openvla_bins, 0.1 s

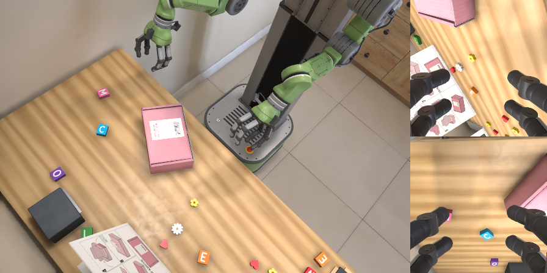R -190 -268 1172, -36 61 70, 69 68 -23, 60, tips 18 -38 147, 18 38 147, -18 38 146, -18 -38 146. L 125 12 1091, -58 73 37, 70 22 68, 60, tips 19 38 147, 18 -38 146, -18 -38 146, -18 38 147. Base. Camera 1140, 13 -44 -89

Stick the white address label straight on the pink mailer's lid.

done
